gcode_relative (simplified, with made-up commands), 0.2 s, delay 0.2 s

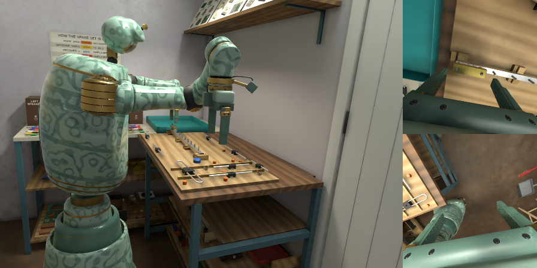R 412 -390 271, 0 0 -100, 0 -100 0, 110. L 416 633 120, 1 0 -100, 17 -99 0, 93. Base. Camera 207 -1095 440, 22 95 -23, 98 -21 6

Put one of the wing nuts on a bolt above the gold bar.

T2 G91 G1 X-0.3 Y0.1 Z0.1
